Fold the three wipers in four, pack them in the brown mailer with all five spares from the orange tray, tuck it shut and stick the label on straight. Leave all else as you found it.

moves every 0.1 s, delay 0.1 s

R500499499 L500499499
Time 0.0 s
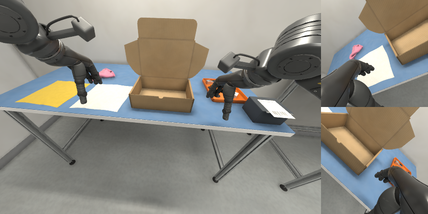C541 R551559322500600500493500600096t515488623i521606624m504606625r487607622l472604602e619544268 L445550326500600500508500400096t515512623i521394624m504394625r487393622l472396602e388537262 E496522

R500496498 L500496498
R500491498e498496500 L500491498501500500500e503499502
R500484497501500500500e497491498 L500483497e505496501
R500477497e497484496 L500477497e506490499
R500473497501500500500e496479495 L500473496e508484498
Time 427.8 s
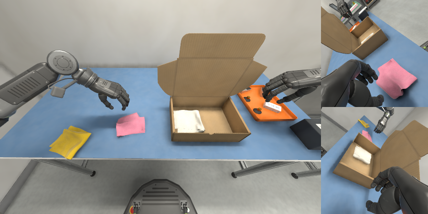C551 R612578321491599508403490522030t515524625i521569625m504569625r488570622l472572609e634566248 L453593323500600501400500499037t515479624i521427625m504427625r487426621l472425609e379562270 E500541

L503501498504496501500r500489500
L504501498504496501500
L504502498504496501500l500499500
L505502498504496501500r500499500
L505503498503496501500
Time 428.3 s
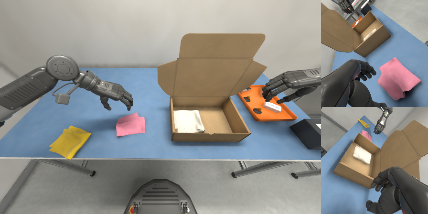C551 R612578321491599508403490522030t515524625i521569625m504569625r488570622l472572609e634566248 L455594323497600508400498491069t515496624i521411625m504411625r487411622l473408608e377561269 E500541

L506503498503496501500
L506504498502497501500
L507505498t500502500i500497500m500497500r500498500l500498499
L508506498t500507500i500492500m500492500r500492500l499493497
L509506498501500500500t500512500i499490501m500488500r500488500l500492497
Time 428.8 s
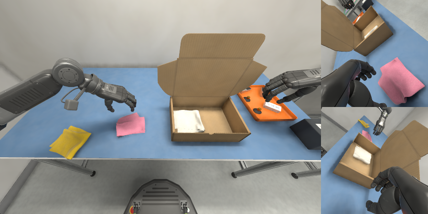C551 R612578321491599508403490522030t515524625i521569625m504569625r488570622l472572609e634566248 L458596323495599511401496486071t515496624i521411625m504410625r487410622l473409608e378562269 E500541

L510506498
L511507498i500495500r500495500l500494497
L509508499
L507509499
L503509499
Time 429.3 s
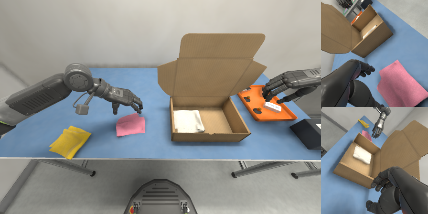C551 R612578321491599508403490522030t515524625i521569625m504569625r488570622l472572609e634566248 L463599322495599512401496486095t515508624i521398626m504399625r487398622l473399604e380564272 E500541

L500509498
L499509499
L499508499
L499508499
L499506499
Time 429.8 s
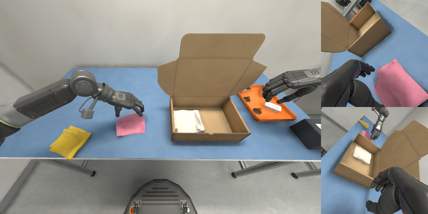C551 R612578321491599508403490522030t515524625i521569625m504569625r488570622l472572609e634566248 L464605322495599512401496486095t515508624i521398625m504399625r487398622l472399604e380566272 E500541

L499504499
hold
hold
hold
L499502500
L499506500
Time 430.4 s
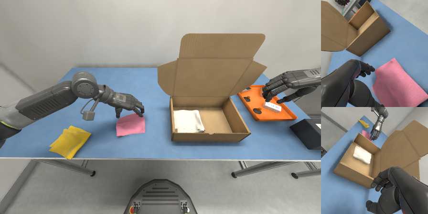C551 R612578321491599508403490522030t515524625i521569625m504569625r488570622l472572609e634566248 L464606322495599512401496486095t515508624i521398625m504399625r487398622l472399604e380567271 E500541

L499511499
L500512499500499499500
L499512499
L499509499e499500498
L499505499
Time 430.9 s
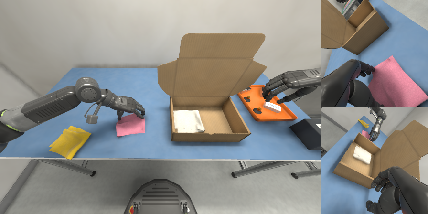C551 R612578321491599508403490522030t515524625i521569625m504569625r488570622l472572609e634566248 L464612322495599512401497485095t515508624i521398625m504399625r487398622l472399604e380569271 E500541

hold
hold
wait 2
L499500499
L499501499
L499502499
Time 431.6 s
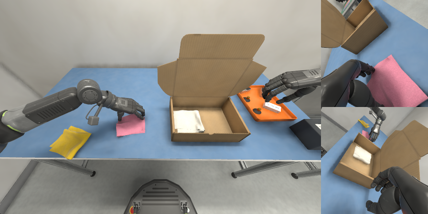C551 R612578321491599508403490522030t515524625i521569625m504569625r488570622l472572609e634566248 L464613323495599512401497485095t515508624i521398625m504399625r487398622l472399604e380568271 E500541

hold
L499501500
L499501500
hold
L500500502i500501500
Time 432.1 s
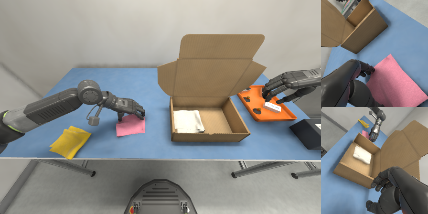C551 R612578321491599508403490522030t515524625i521569625m504569625r488570622l472572609e634566248 L464614323495599512401497485095t515508624i521398625m504398625r487398622l472399604e380569271 E500541

L500500504m501500500
L500500506
L499499506500500500500
L499499506i499500500
L499499505
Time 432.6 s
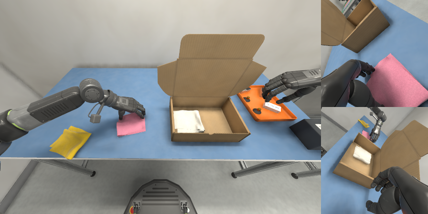C551 R612578322491599508403490522030t515524625i521569625m504569625r488570622l472572609e634566248 L464614325496599511401497485095t515508624i521399625m504398625r487398622l472399604e381569272 E500541

L500500505
L500500506
L500500506i501500500
L499500506
L499501505
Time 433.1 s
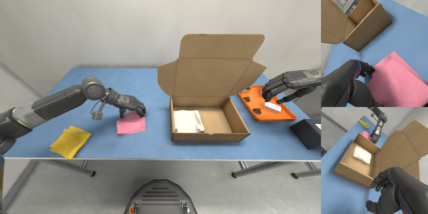C551 R612578321491599508403490522030t515524625i521569625m504569625r488570622l472572609e634566248 L465615329495599511401497485095t515508624i521398625m504398625r487398622l472399604e382570274 E500541

L499501503
L500500501
Li499500500m499499500
L499500500
hold
R497498498
R490498495 L499498499m499500501
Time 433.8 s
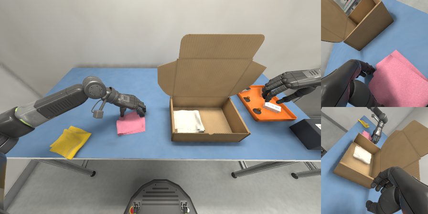C551 R612578322491599508403490522030t515524625i521569625m504569625r488570622l472572609e634566248 L465615330496599511401497485095t515508624i521398625m504398625r487398622l472399604e383570274 E500541

R483497492500499500500 L499495499
R477497490499498500500 L499492500
R473496490 L499491500
R470496489500498500500 L500491499
R469497489500498500500 L500490499t500497500i500503500m500501499r500502500
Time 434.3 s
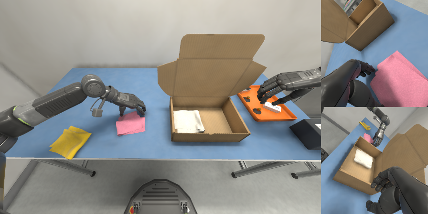C551 R604577318491599507403490520030t515524625i521569625m504569625r488570622l472572609e635566245 L464613330495599511401497485095t515508624i521398625m503398626r487398622l472399604e383569275 E500541

R466497491500497500500 L499489499t500492500i500509500m501507499r500508500l500504502
R464498494499498500500 L499488499t500488500i500511500m501511500r500512500l500507504
R461499496499498500500 L497488499499500500500t500496500i500501500m500501500r500506500l500506503
R460499497499498500500 L495486498498501499500t500482500i500508500m500505500r500505500l500506503
R458498497500497500500 L491485497498502499500t500498500i500503500m500504500l500501501
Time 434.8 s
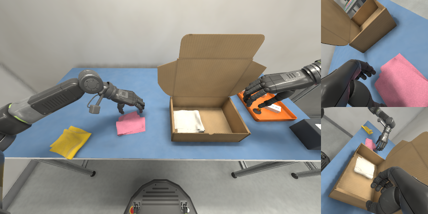C551 R587577315492599506402491517030t515524625i521569625m504569625r488570622l472572609e634567247 L464608330495599511401497485076t515498625i521408626m504406625r487408622l473405607e383568275 E500541

R456498498500497500500 L487484496497503499500t500488500i500506500r500502500l500502501
R454498498500497499500 L483484495496504499500t500506500i500499500
R453499498499498499500e486507528 L480484494496505498500m500501500
R453499498499498499500 L478483493496505498500
R451499498500497499500 L476483492496505499500
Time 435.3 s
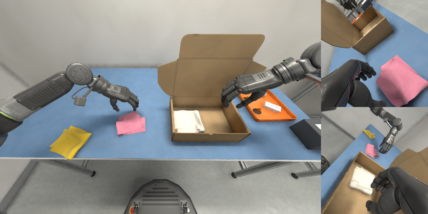C551 R566576314493600505401492512030t515524625i521569625m504569625r488570622l472572609e629572259 L458601328498600506400499491067t515493625i521412626m504410625r487410622l472408608e381565273 E500541

R451499499500497499500 L474484491496505499500
R450499499499497498500 L473485491496505499500i500501500m500503500r500503500l500503501
R450499499499497498500 L472487490497504500500t500494500i500507500m500508500r500508500l500508501
R450499499500496499500 L471488490499503500500t500491500i500511500m500512500r500512500l500512501
R450500499500496499500 L467488488500503501500t500491500i500511500m500512500r500512500l500511500e487492480
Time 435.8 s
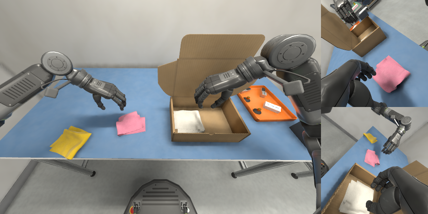C551 R544577314495600503400495508030t515524625i521569625m504569625r488570622l472572609e617574276 L447594324501600500400501499068t515495625i521412626m504412625r487412622l472410609e377563267 E500541

R450500499499496499500 L463488487500503501500t500491500i500504500m500505500r500505500l500503499e486490477
R450501499499496499500 L459488485500502502500t500502500r500503500l500502500
R450502500499495499500 L458489485500502502500t500491498i500507499m500504499l500501500
R452502499499495499500 L459490485500502502500t500499500i500503500m500502500
R453502499499495499500 L460491485500503502500t500497500
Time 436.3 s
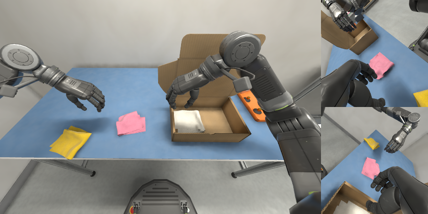C551 R517577313498600501400498500030t515524625i521569625m504569625r488570622l472572609e599574291 L427588317499600500400499503046t515485625i520424626m504424625r487424622l473422609e370558255 E500541

R454503499500495499500 L464493485499502503500t500499500
R455503499500495499500 L469495486500502503500t500497500i501503500m500503500r500503500l500502500
R457504499501495499500 L473497487500503502500t500496500m500501500r500504500l500504500
R459506499501496499500 L476498487500503502500t501484497i500509498m500505499
R460508499501496499500 L479499488500503502500t500499500i500502500m500501500r500502500
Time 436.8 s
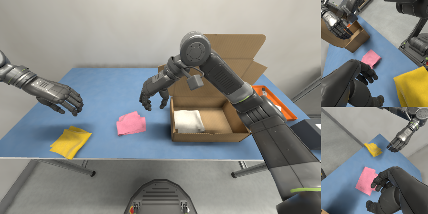C551 R494579313501600500400501491030t515524625i521569625m504569625r488570622l472572609e580573301 L410586311495600501400495508037t515480625i521428626m504428625r487427622l472425609e367556246 E500541

R462510498500496498500e466495507 L481499489500503502500t500489498i500506499m500504499
R464512498501496498500 L482499489t499505501i500497501m500500501
R466513498501496498500 L484498490500502502500
R468514498501496498500 L486499490500503502500m500499500
R470514498501496498500 L488498491
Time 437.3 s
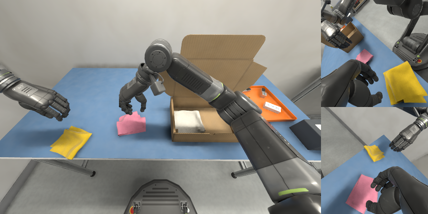C551 R475585313505600500401505484030t515524625i521569625m504569625r488570622l472572609e563571304 L400586305493600501401493512029t515474624i521431625m504430626r487429622l472427609e366555240 E500541

R472514498501497498500 L490499491500502501500
R474513497501497498500 L491498492500502501500
R477512497501497498500e479493501 L493499493500503501500
R481510498e484488502 L494498494500502501500
R489506499500499499500e491490501
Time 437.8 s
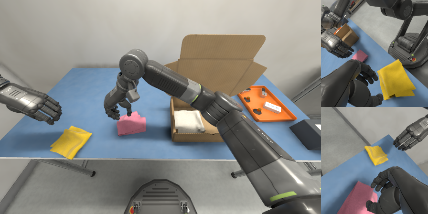C551 R462592312509600502403509479030t515524625i521569625m504569625r488570622l472572609e550571304 L395586302491600501402491516032t515476624i521430626m504430625r487429622l472427609e365555236 E500541

R496501499 L500498498
hold
hold
hold
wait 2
R503498499 L502498499
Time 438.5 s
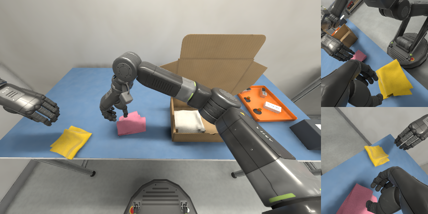C551 R458594312510599502403510477030t515524625i521569625m504569625r488570622l472572609e548568304 L393586301491600501402490517032t515476624i521430626m504430625r487429622l472427609e365554235 E500541

hold
hold
hold
hold
R497502499501498500500 L502500498
R493506499501497500500e494496500 L502502497500498501500
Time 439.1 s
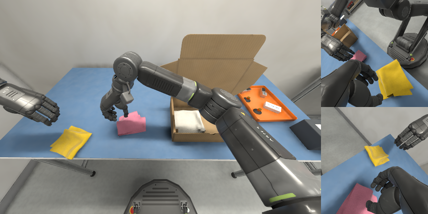C551 R459594312510599502403510477030t515524625i521569625m504569625r488570622l472572609e548568304 L394586301491600501402490517032t515476624i521430626m504430625r487429622l472427609e365554235 E500541

R490510499500496500500e492493500 L503504496
R489511499500496500500e492489501 L503505495501498502500
R489513498500496501500e492490500 L505507494501498502500
R490514499501497501500e493491500 L505509494501498502500
R493515499501498500500e494493500 L506510493500499502500
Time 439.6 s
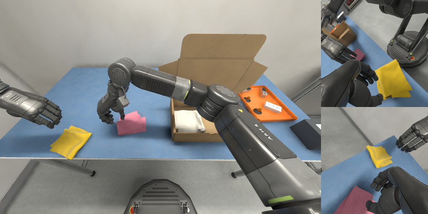C551 R453600312510599503405510471030t515524625i521569625m504569625r488570622l472572609e545565304 L395589299488599502402488514032t515476624i521430626m504430625r487429622l472427609e365554233 E500541

R495517499500498500500e495494500 L506512492500499503500
R498517499e498494500 L507513492501500504500
R500517499e500494500 L507513492501501505500
R502516499e501497500 L508513491501502504500
R502515499 L507513492500502503500
